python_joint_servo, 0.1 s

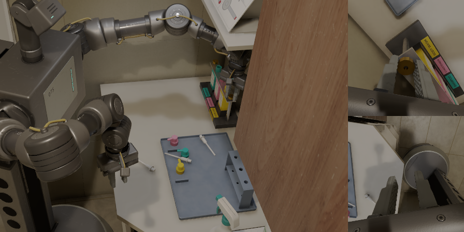R joints 127 32 -109 132 -70 24 52, 400 -205 275, 0 0 -100, -68 -73 0, 28. L joints 105 27 -137 48 -68 36 -1, 656 443 166, 0 0 -100, -92 40 0, 25. Torso joints 775. Base. Camera 718 -1014 1327, -15 73 -67, 97 25 6
right.servo_j([2.218, 0.553, -1.904, 2.307, -1.218, 0.419, 0.914])
right.gripper.move(0.028)
left.servo_j([1.835, 0.466, -2.393, 0.832, -1.180, 0.636, -0.014])
left.gripper.move(0.025)
torso.move(0.775)
base.move(0.000, 0.000, 0.000)

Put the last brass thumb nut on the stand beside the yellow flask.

right.servo_j([2.218, 0.554, -1.904, 2.308, -1.219, 0.419, 0.913])
left.servo_j([1.836, 0.461, -2.406, 0.833, -1.169, 0.644, -0.050])
left.gripper.move(0.040)
